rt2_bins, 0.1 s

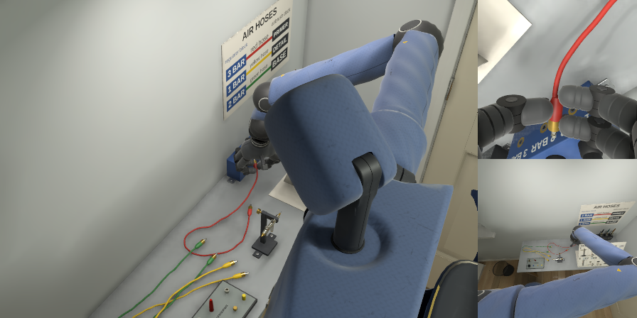R 521 -776 83, 19 -26 -95, 82 57 0, 4, tips 0 -16 160, 15 10 160, -15 12 160. Base. Camera -25 471 1391, 32 -66 -68, -90 -43 -1

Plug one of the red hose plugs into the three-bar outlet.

0 124 111 127 129 139 152 255 128 128 128 128 128 128 128 128 128 128 128 128
